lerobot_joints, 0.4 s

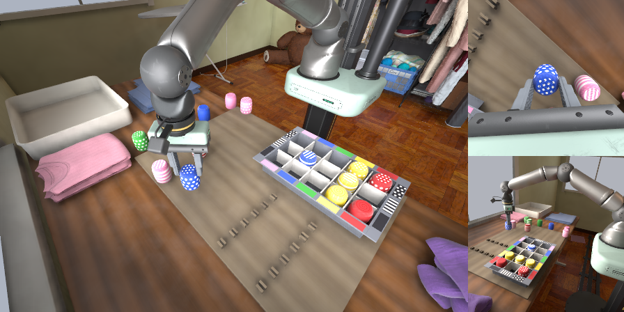R joints 9 61 32 60 -30 66 -24, 714 71 97, 1 0 -100, 70 -71 1, 41. Torso joints 504. Camera 862 387 450, -49 -53 -69, -73 69 -1
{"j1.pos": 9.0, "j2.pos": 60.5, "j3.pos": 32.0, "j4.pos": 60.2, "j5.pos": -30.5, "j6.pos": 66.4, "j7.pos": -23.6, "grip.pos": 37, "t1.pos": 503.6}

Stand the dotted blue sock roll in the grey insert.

{"j1.pos": 10.3, "j2.pos": 48.4, "j3.pos": 33.4, "j4.pos": 75.9, "j5.pos": -27.6, "j6.pos": 63.5, "j7.pos": -18.3, "grip.pos": 28, "t1.pos": 503.5}
